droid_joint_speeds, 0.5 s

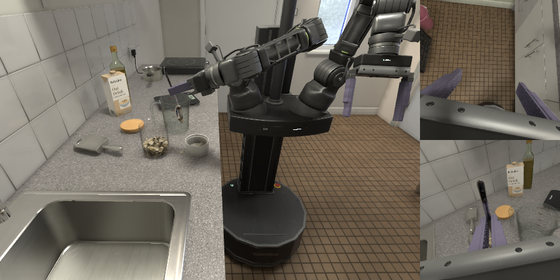R joints -71 76 -105 121 -11 59 88, 329 -435 235, -35 -84 -41, -92 38 0, 8. L joints -74 6 -51 106 -22 55 20, 517 102 243, 41 -8 -91, -17 -99 0, 110. Torso joints 575. Camera 1066 -310 506, -85 -1 -53, -1 100 0

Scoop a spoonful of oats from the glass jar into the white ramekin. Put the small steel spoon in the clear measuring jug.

[0.53, -0.81, -0.16, -0.39, -0.01, -0.17, -0.37, 1.00, 0.00, 0.00, 0.00, 0.00, 0.00, 0.00, 0.00, 0.00, -0.001]
